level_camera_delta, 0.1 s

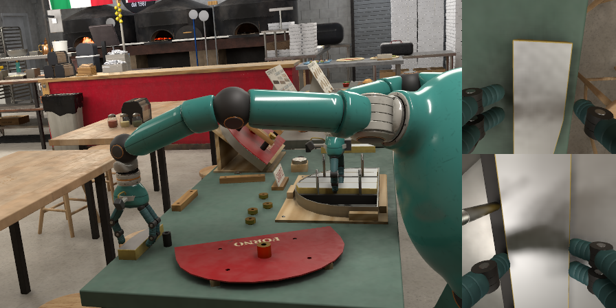R 273 470 1544, -1 100 -1, 26 1 96, 50, tips 0 -34 145, 12 33 147, -12 33 146. L -281 497 1294, 0 100 0, -96 -1 26, 63, tips 0 41 146, 12 -39 147, -12 -39 147. Base. Camera 522, -2 22 97, 100 8 0

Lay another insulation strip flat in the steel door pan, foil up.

R500502499502500500485t500513497i500490498m500490498 L500500500500500500501t500500500i500500500m500500500 B500500500
